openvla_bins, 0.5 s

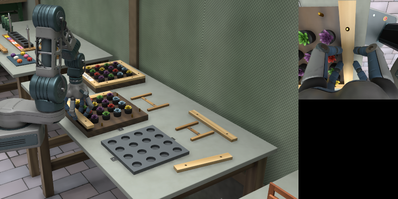R -329 65 1840, -2 90 43, -98 -11 18, 49, tips 0 -35 156, 32 0 157, 0 33 157, -34 0 157. Base. Camera 894, 1 -91 -42

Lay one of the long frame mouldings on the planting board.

129 137 132 128 128 128 54 128 128 128 128 127 128 127 128 128 128 127 128 128 128 128
